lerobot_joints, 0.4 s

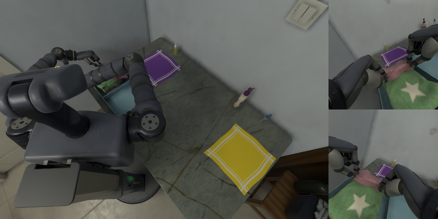R joints 91 -11 -107 91 44 -116 149, 518 81 137, 50 -4 -87, 61 -69 39, 0, tips 16 37 125, 17 51 125, 7 45 63, -10 43 56, -22 42 51. L joints 69 48 -73 78 130 -50 -47, 599 144 136, -8 -48 -87, -51 77 -38, 0, tips 15 -37 125, 17 -51 126, 6 -45 63, -10 -43 56, -22 -42 51. Torso joints 604. Base. Camera -116 -275 876, 44 0 -90, -4 -100 -2
{"right_j1.pos": 90.8, "right_j2.pos": -11.0, "right_j3.pos": -107.1, "right_j4.pos": 91.2, "right_j5.pos": 43.6, "right_j6.pos": -116.0, "right_j7.pos": 149.4, "right_grip.pos": 0, "right_thumb_x.pos": 15.8, "right_thumb_y.pos": 36.7, "right_thumb_z.pos": 125.3, "right_index_x.pos": 16.7, "right_index_y.pos": 50.9, "right_index_z.pos": 125.5, "right_middle_x.pos": 6.6, "right_middle_y.pos": 45.0, "right_middle_z.pos": 62.5, "right_ring_x.pos": -10.4, "right_ring_y.pos": 42.6, "right_ring_z.pos": 55.9, "right_little_x.pos": -21.7, "right_little_y.pos": 41.5, "right_little_z.pos": 51.3, "left_j1.pos": 69.3, "left_j2.pos": 47.8, "left_j3.pos": -73.3, "left_j4.pos": 78.4, "left_j5.pos": 130.5, "left_j6.pos": -50.5, "left_j7.pos": -46.7, "left_grip.pos": 0, "left_thumb_x.pos": 15.3, "left_thumb_y.pos": -37.2, "left_thumb_z.pos": 124.7, "left_index_x.pos": 16.6, "left_index_y.pos": -51.1, "left_index_z.pos": 125.5, "left_middle_x.pos": 6.4, "left_middle_y.pos": -45.1, "left_middle_z.pos": 62.8, "left_ring_x.pos": -9.8, "left_ring_y.pos": -43.3, "left_ring_z.pos": 55.7, "left_little_x.pos": -22.1, "left_little_y.pos": -41.7, "left_little_z.pos": 51.1, "t1.pos": 604.2, "forward.pos": 0.0, "left.pos": 0.0, "turn_left.pos": 0.0}

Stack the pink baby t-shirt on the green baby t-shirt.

{"right_j1.pos": 92.6, "right_j2.pos": -12.6, "right_j3.pos": -108.6, "right_j4.pos": 90.8, "right_j5.pos": 46.7, "right_j6.pos": -115.1, "right_j7.pos": 151.4, "right_grip.pos": 0, "right_thumb_x.pos": 17.6, "right_thumb_y.pos": 63.9, "right_thumb_z.pos": 113.9, "right_index_x.pos": 21.4, "right_index_y.pos": 26.4, "right_index_z.pos": 113.4, "right_middle_x.pos": 6.6, "right_middle_y.pos": 44.8, "right_middle_z.pos": 63.2, "right_ring_x.pos": -10.1, "right_ring_y.pos": 42.4, "right_ring_z.pos": 55.9, "right_little_x.pos": -21.3, "right_little_y.pos": 41.5, "right_little_z.pos": 51.3, "left_j1.pos": 69.7, "left_j2.pos": 49.2, "left_j3.pos": -74.1, "left_j4.pos": 79.6, "left_j5.pos": 131.5, "left_j6.pos": -50.3, "left_j7.pos": -47.2, "left_grip.pos": 0, "left_thumb_x.pos": 17.8, "left_thumb_y.pos": -61.7, "left_thumb_z.pos": 114.7, "left_index_x.pos": 21.5, "left_index_y.pos": -27.3, "left_index_z.pos": 114.3, "left_middle_x.pos": 6.4, "left_middle_y.pos": -44.6, "left_middle_z.pos": 63.2, "left_ring_x.pos": -9.9, "left_ring_y.pos": -43.5, "left_ring_z.pos": 55.6, "left_little_x.pos": -21.7, "left_little_y.pos": -41.7, "left_little_z.pos": 51.0, "t1.pos": 600.8, "forward.pos": -0.2, "left.pos": 0.0, "turn_left.pos": 0.0}
